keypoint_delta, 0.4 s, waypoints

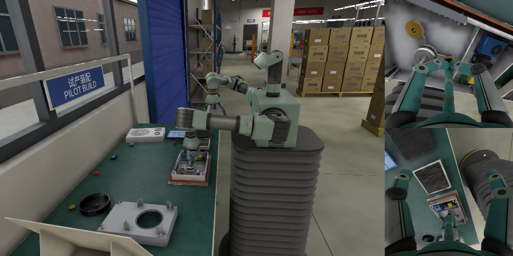R 115 501 1484, -1 100 0, 53 0 -85, 142, tips 0 -82 147, 71 41 146, -71 41 146. L -27 671 1209, 0 100 0, -65 0 76, 1, tips 0 10 144, 7 -4 143, -7 -4 144. Base. Camera 1545, -1 36 93, 100 3 0

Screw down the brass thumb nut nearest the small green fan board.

R500500499t500500500i500500500m500500500 L500510500484500491516500508t500504503i504497503m495497503 B500500500
